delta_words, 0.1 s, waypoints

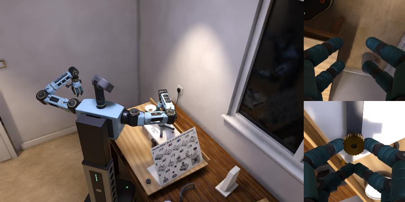R 122 1374 1646, -1 100 0, -100 -1 0, 21, tips 18 -19 130, 19 18 131, -19 5 126, -19 -6 126. L -616 1207 1692, 0 100 0, -70 0 71, 28, tips 19 22 131, 19 -22 131, -19 -21 131, -19 21 131. Base. Camera 1607, 2 60 80, 100 -3 0

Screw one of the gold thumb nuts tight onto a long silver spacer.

R right 17 near 10 cw 60 close 14t500518493i500473488m500488494r500512494 L left 1 tipaway 0 open 1t500500500i500499500m500500500r500499499 B500500501
